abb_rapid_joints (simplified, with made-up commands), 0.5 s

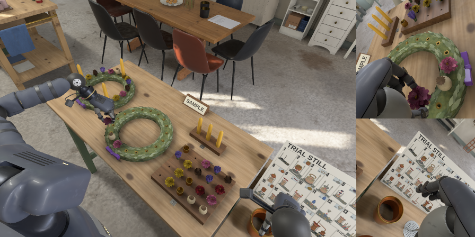R joints 92 82 -66 120 80 -83 37, 469 -363 216, 0 0 -100, 100 0 0, 96, tips 15 -12 123, 21 106 124, 4 106 125, -13 107 122, -28 104 102. L joints 52 90 -50 106 119 -67 -51, 430 394 96, 0 0 -100, -48 88 0, 18, tips 15 -24 124, 15 -70 125, 7 -45 63, -10 -42 56, -22 -42 51. Torso joints 649. Base. Camera 104 -287 869, 53 42 -73, 65 -76 4
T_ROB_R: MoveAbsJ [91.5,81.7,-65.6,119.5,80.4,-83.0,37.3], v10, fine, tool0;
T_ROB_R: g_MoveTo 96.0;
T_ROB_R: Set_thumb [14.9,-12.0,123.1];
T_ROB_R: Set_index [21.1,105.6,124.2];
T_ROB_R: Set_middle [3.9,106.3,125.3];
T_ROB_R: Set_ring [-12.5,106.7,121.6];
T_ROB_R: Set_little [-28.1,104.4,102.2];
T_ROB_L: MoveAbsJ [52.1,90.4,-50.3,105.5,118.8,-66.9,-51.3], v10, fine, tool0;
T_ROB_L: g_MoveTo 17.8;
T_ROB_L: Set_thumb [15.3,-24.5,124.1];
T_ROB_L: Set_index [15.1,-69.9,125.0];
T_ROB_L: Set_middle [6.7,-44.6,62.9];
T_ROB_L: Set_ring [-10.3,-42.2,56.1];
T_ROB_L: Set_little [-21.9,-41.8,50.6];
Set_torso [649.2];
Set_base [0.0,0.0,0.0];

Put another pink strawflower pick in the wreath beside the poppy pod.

T_ROB_L: MoveAbsJ [47.4,90.0,-54.2,105.3,118.2,-59.5,-55.6], v150, fine, tool0;
T_ROB_L: g_MoveTo 2.4;
T_ROB_L: Set_thumb [15.8,-31.5,122.6];
T_ROB_L: Set_index [16.3,-62.2,123.5];
T_ROB_L: Set_ring [-10.5,-42.4,56.0];
T_ROB_L: Set_little [-21.5,-41.8,50.4];
Set_base [0.1,0.0,0.0];
